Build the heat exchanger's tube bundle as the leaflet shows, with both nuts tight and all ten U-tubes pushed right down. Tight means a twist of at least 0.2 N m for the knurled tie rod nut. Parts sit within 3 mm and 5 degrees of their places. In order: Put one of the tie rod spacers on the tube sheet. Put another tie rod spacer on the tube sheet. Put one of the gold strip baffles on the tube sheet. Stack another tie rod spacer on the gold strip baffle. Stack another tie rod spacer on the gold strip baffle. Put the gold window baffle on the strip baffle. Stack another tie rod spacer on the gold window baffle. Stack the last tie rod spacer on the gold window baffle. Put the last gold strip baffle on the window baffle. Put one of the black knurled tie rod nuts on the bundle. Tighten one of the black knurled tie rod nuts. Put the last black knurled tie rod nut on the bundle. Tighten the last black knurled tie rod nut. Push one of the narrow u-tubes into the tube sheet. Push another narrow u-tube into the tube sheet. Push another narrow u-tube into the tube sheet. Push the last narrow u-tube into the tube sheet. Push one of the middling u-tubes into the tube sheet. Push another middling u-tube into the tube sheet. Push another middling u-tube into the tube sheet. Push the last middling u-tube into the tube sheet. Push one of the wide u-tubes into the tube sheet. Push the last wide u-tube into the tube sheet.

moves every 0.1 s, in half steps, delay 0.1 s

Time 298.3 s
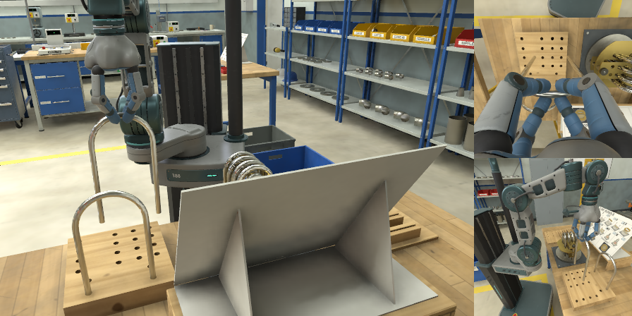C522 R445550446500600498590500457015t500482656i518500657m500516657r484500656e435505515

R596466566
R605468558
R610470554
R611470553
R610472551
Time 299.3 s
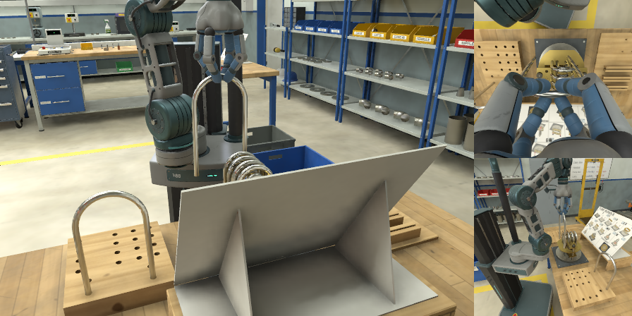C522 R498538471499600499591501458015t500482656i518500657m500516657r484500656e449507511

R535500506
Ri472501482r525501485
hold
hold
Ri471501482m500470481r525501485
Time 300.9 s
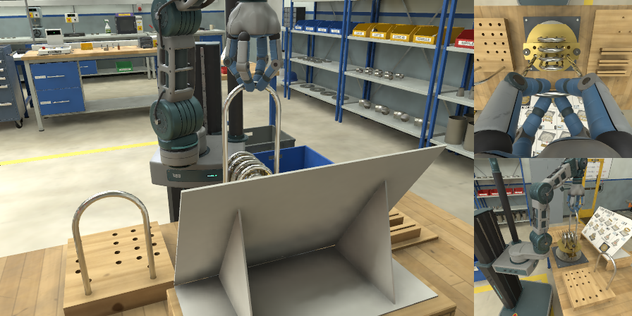C522 R512539450500600500591500458015t500482656i518500657m500516657r484500656e467506496

Ri471502482r524502485
Ri471502482r524502485
R498502504i471502482r524502485
R497508508500498500500i471502482r524502485
R495512510i471502482r524502485
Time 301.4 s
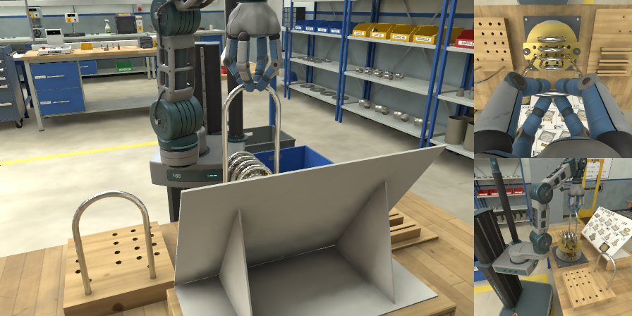C522 R512540451500600500591500458015t500482656i518500657m500516657r483500656e466506497

R497508503i471502482r524502485
R499504501i471502482r524502485
R500506500i471502482r524502485
R500506500i471502482r524502485
R500506500i471502482r524502485
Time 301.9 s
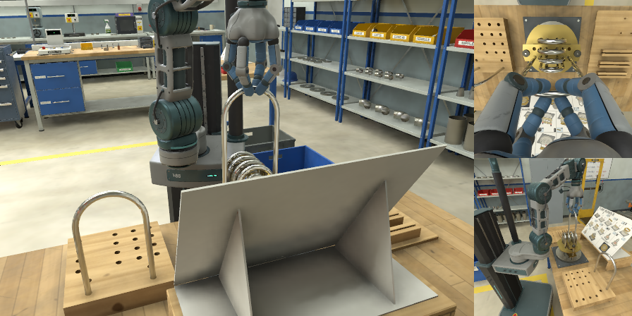C522 R511542451500600500591500458015t500482656i518500657m500516657r483500656e465505498

R500506500i471502482r524502485
Ri471502482r524502485
Ri471502481r524502485
Ri471502481r524502485
Ri471502481r524502485
R499500501t500515492i473502483m500471481r522502487
R499514501t500513493i475502485m500474483r520502489
R497534500t500512494i477502486m500475484r518502490
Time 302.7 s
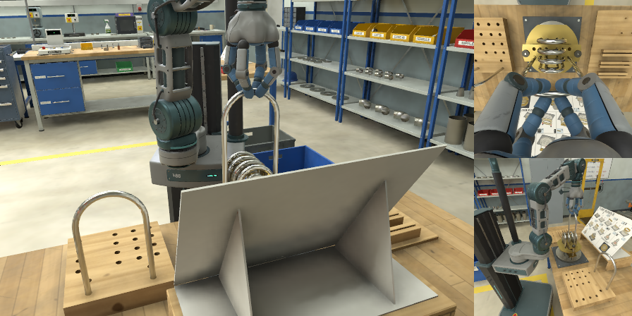C522 R511543451500600500591500458015t500482656i518500657m500516657r483500656e464505498

R496554501t500511495i478502488m500476486r516502491
R493566504t500510495i479502488m500477486r515502491
R493568504i480502488m500478487r515502492
R494564503i480502489r515502492
R497568500t500510496i481502490m500479488r514502493
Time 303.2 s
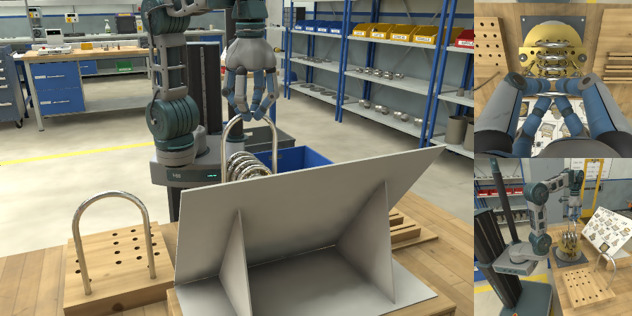C522 R510557452500600500591500458016t500481656i518500657m500516657r483500656e459505501

R500574500i481502490r514502493e487500495
R500568500i481502490r514502493
R500556500i481502489m500480488r514502493
R501540501i481502490r514502493
R503530500t500509495i481502490r514502493
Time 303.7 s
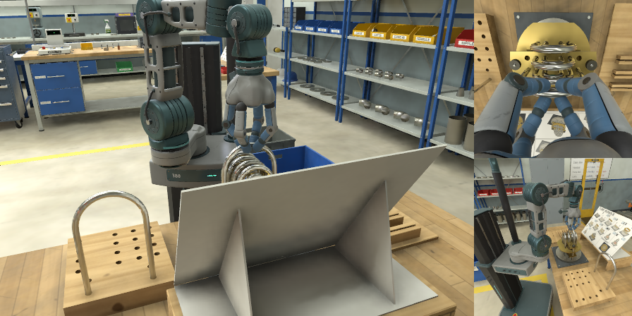C522 R510577452500600500591500458016t500481657i518500657m500517657r483500657e457505500

R500516500i482502490r514502493
Ri482502490r513502493
Rt500509496i482502490r513502493
Ri482502490r513502493
Ri482502490r513502494
R500500500t500505498i490501496m500489495r507501497
Rt500500499i499500500m500501500r500500499
Rt500498500i502500500m500502500r498500500
Rt500497500i503500500m500502500r497500500
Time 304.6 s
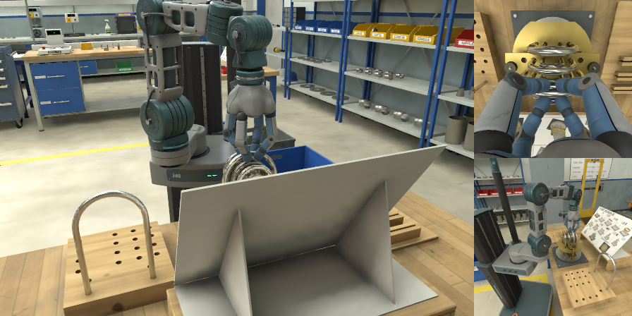C522 R510579452500600500591500458021t500479656i520500658m500519657r481500657e457505500

Rt500498500r498500500
hold
hold
Ri500500499m500501499
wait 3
R500472500t500493500i507500500m500508500r493500500
R493446495t500492501i508500501m500509501r491500501
R466442477t500494501
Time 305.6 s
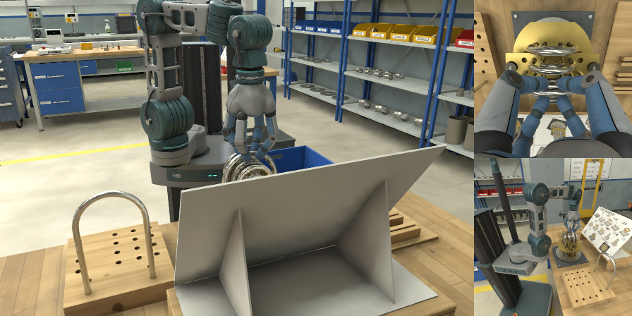C522 R510576452500600500591500459031t500474657i525500657m500524657r476500657e457505500

R434454455
R409470440m500502500r498500500
R398484433i501500500
R395492431r499500500
R394492429t500499500
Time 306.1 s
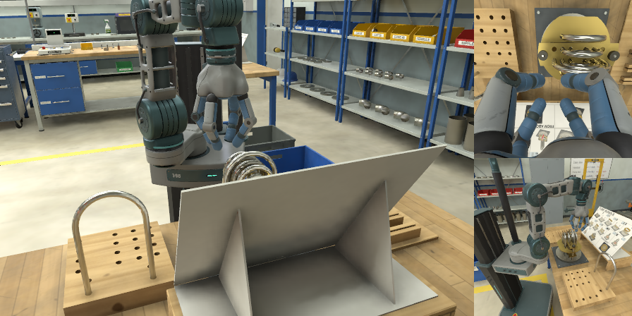C522 R490567438500600500591500459041t500470657i530500658m500530657r470500658e451505498

R394492429
R395494431500502500500
R397500429
R397506426
R401512425e466522439
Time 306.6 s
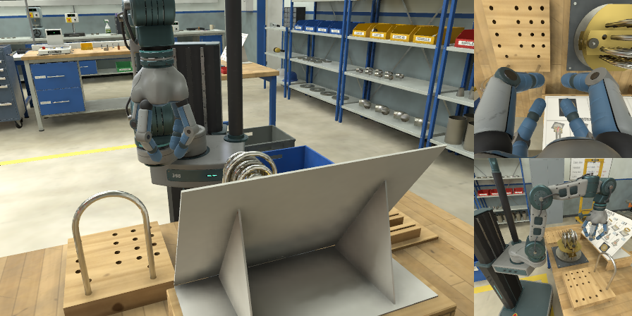C522 R462565419500600501591500458042t500469657i530500658m500530657r470500658e446508487

R408518430e467526438
R427518442e477522448
R452514457e485518463
R477506475
hold
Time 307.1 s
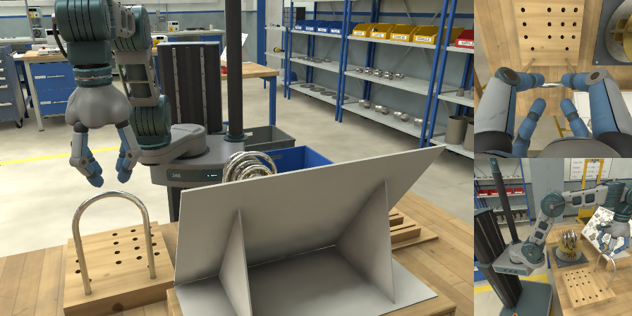C522 R443570405500600501591500458042t500469657i530500658m500530657r470500658e441513475

hold
hold
R500498500
R499508499t500505500i494500500m500495500r505500500
R500526500e483510502
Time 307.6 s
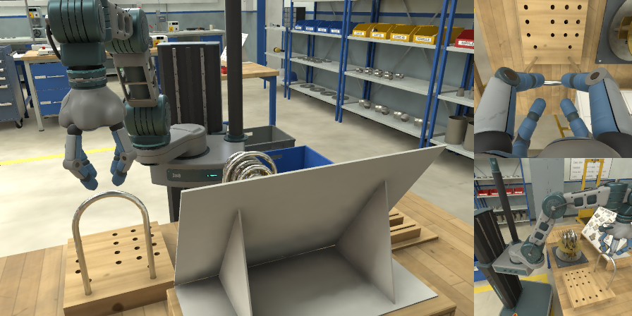C522 R442570404500600500591500458042t500469657i530500658m500530657r470500658e440513475

R500538500t500505500i494500500r506500500e481512503
R499540501t500505500i494500500m500495500r506500500
R501532501t500505500i494500500m500495500r506500500
R503516500t500505500i494500500m500495500r506500500
Rt500505500i494500500m500495500r506500500
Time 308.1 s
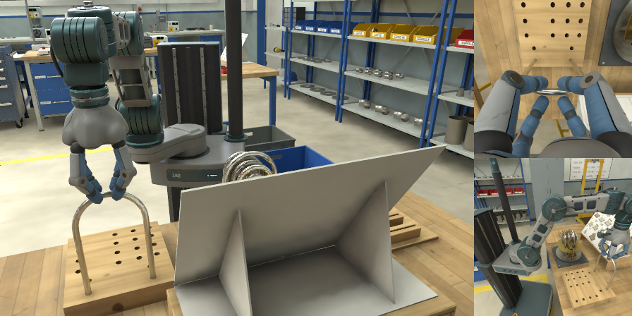C522 R442578404500600501591500458027t500477657i522500658m500523657r478500658e438515476

Rt500505500i499500499m500495500r501500499
Rt500501499i496500498m500499499r503500498
Rt500508496i485500493m500488494r514500493
Rt500515491i475500486m500478487r525500486
Rt500519489i470500481m500471482r531500481
Rm500473483
hold
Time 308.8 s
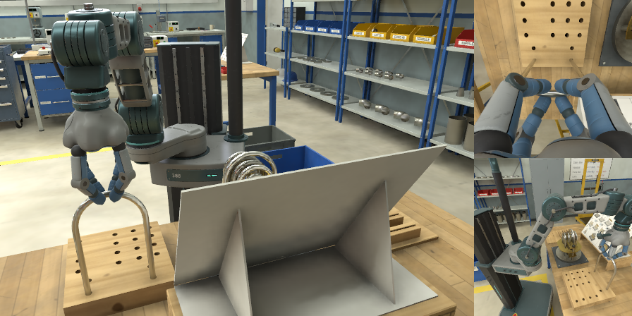C522 R442579404500600500591500458016t500483656i517500657m500518656r482500657e438515476

R500492500r529500482
R500484500
hold
hold
R500498500
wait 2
R501468501
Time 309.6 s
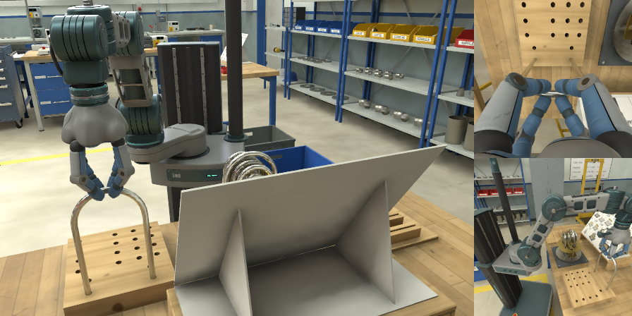C522 R442577404500600500591500458016t500483656i517500657m500518656r482500657e438515476

R501440507
R498430537
R496434572
R493440604
R492450619
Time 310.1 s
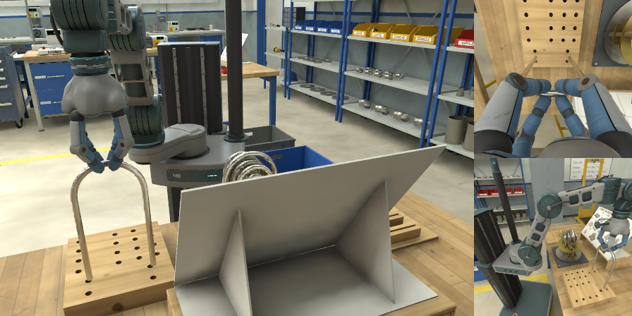C522 R442562414500600500591500458016t500483656i517500657m500518656r482500657e437509488

R495454624
R500454625
R523456617
R552458604
R584462586e494504546
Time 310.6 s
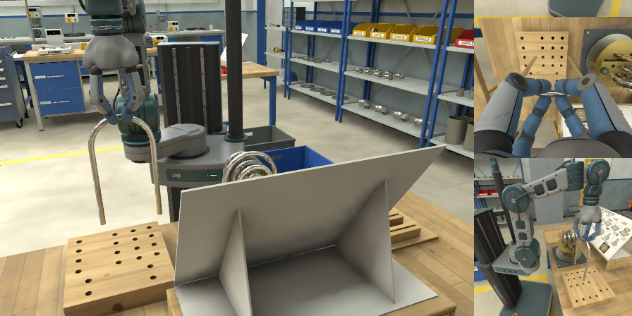C522 R444550446500600499591500458016t500483656i517500657m500518656r482500657e433505516

R605464569
R614466559t500516491i472500482
R618468554
R618472554
R617474553
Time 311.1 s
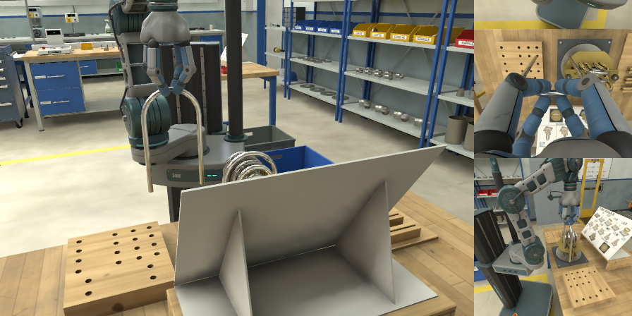C522 R472541463499600499591500458016t500483656i517500657m500518656r482500657e435507516

R616480543
R613488532
R595496521
R572500516
R538500509
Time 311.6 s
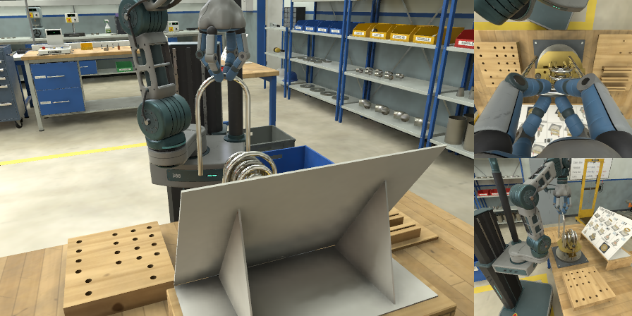C522 R499537472499600500591501458016t500483656i517500657m500518656r482500657e447506507

hold
hold
R500500500
hold
hold
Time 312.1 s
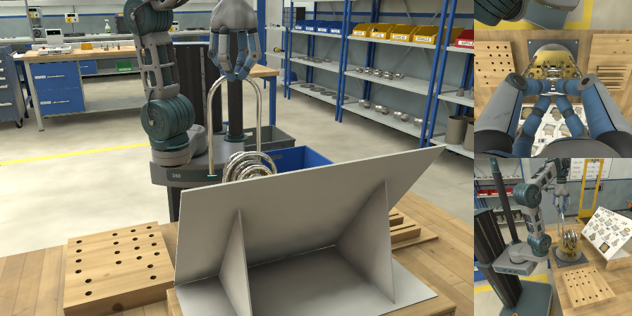C522 R502538473500600500591500458016t500483656i517500657m500518656r482500657e448506507

R508500482
R516500464
R522502447
R521504443
R518504448m499473483r530500481
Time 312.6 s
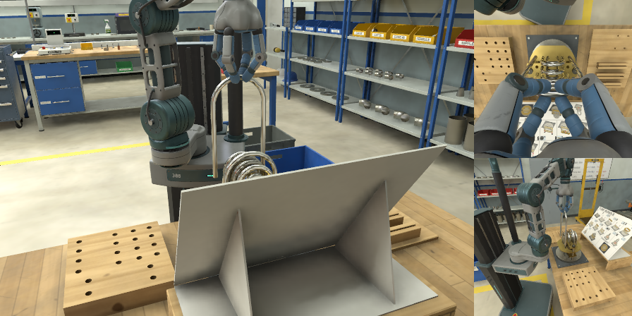C522 R506538465500600501591500458016t500483656i517500657m500518656r482500657e455505502

R516504461
R508502479
Rm499473483
Rm499473483
Rm499473483
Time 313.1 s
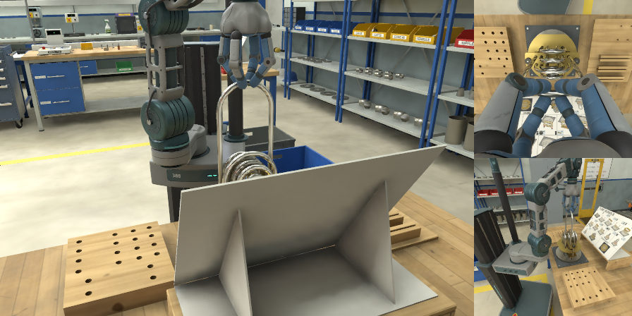C522 R508539458500600501591500458016t500483656i517500657m500518656r482500657e459505499

Rm499473483
R500502500m499473483
R500506500500498500500m499473483
R500506500500496500500m499473483
R500506500m499473483
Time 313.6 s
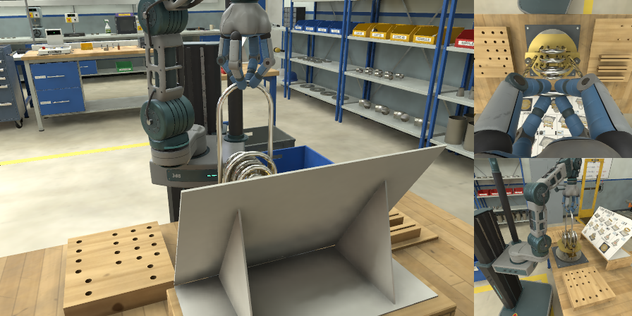C522 R508540458500600500591500459016t500483656i517500657m500518656r482500657e458505500

R500506500m499473483
R500506500m498473483
R500506500m498473483
R499506501t500516492m498473483
R499504501m498473483r530501481
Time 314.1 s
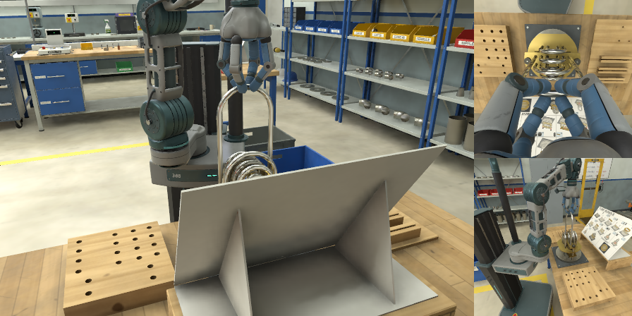C522 R508542458500600500591500460016t500483656i517500657m500518656r482500657e457505500

R500502500m498473483r530501481
Rm498473483
Rm498473483
Rm498473483
R500502500t500515492i474501484m498475484r528501483
R501516501t500513493i476501486m498477486r525501485
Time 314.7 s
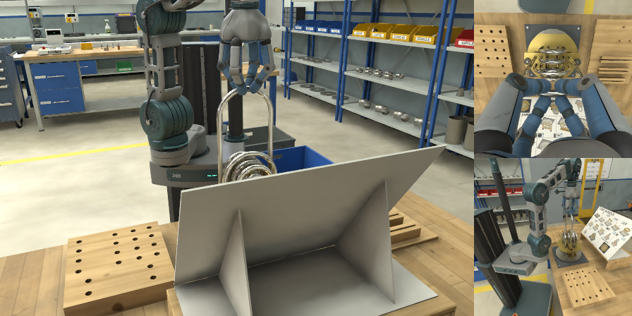C522 R508542458500600500591500459016t500483656i517500657m500518656r482500657e457505500

R500532503t500512494i478501487m498479488r524501486
R496552504t500511495i479501489m498480489r522501488
R493566504t500510495i480501489m498481489r521501488
R493568504i481501490m498482490r521501489
R494564503i481501490m498482490r520501489
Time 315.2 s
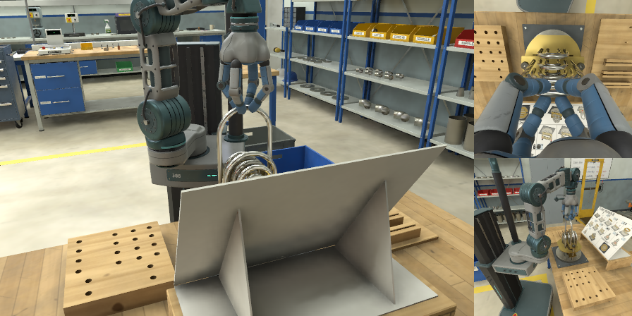C522 R507557459500600501591501459017t500482657i517500657m500518656r482500657e452505503

R499568501t500509495i481501490m498483490r520501489e480500499
R499574501i482501490m498483490r520501489e485500495
R499568501t500509496m498483491
R500556500i482501491m498483492
R501542499i482501491m498483492r519501490
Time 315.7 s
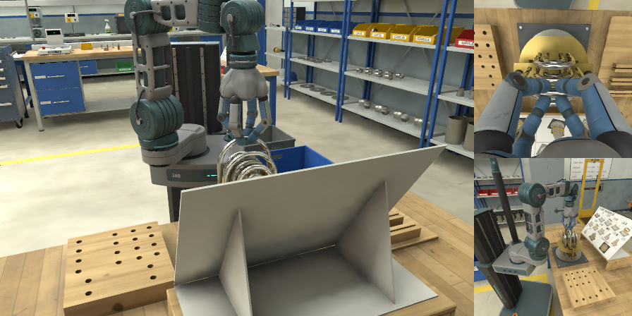C522 R507573459500600500591500459017t500482656i517500657m500518656r482500657e450505502

R501530499i482501491m498483492r519501490
R501516499m498483491
Rm498483491
Rm498483491
R500500500m498483491
Rm498483491
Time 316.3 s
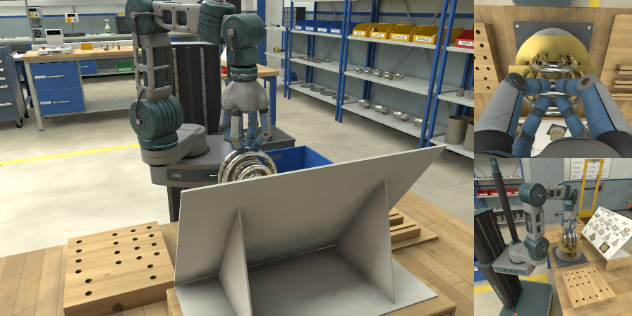C522 R507579459500600500591500459019t500481657i519500658m500520657r481500658e450505502

R500502500t500505498i491500496m499491496r510500495
Rt500501500i500500499m500501500r501500500
Rt500498500i502500500m500502500r498500500
Rt500496500i504500500m500503500r497500500
Ri503500500
Rm500502500r498500500
Rr498500500
Rr497500500
hold
hold
Rt500501500
hold
Rr497500501
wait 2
R500478497t500488500i513500500m500512500r484500501
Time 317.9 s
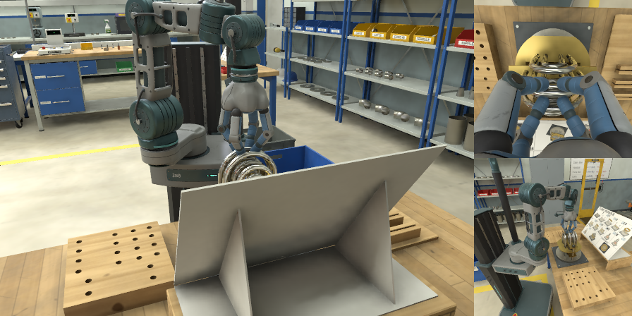C522 R507579459500600500591500459025t500478657i522500658m500522657r478500656e450505502

R499452501t500483500i518500500m500517500r475500501
R492434515t500485500r474500500
R484430533499500501500m500508500r491500500
R477440546500502500500r502500500
R474454551r506500500
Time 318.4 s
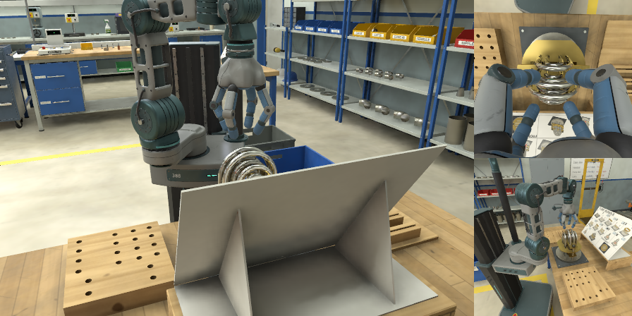C522 R505564464500600499591499459059t500461657i539500658m500539657r456500657e445505506

R472464550501502501500
R476470544e466500510
R482476533e474500505
R489488518r501500500
hold
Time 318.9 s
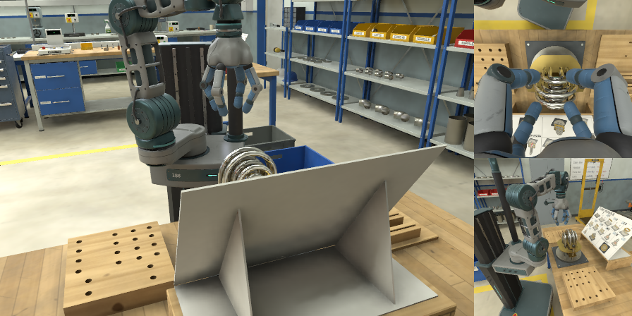C522 R499557474500600499591500458059t500461657i540500658m500539657r460500657e438506509

hold
hold
hold
hold
hold
